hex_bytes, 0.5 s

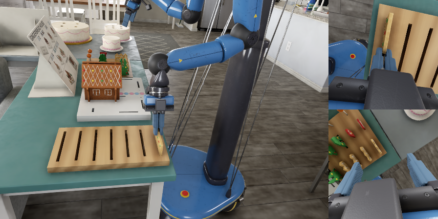R -178 296 1472, -29 94 17, 23 -10 97, 94. L 25 487 690, 7 94 -33, -98 0 -18, 7. Base. Camera 549, 5 50 86, 100 -9 0

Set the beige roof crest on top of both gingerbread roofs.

800800800800800800000856802716800800800EA5800800800
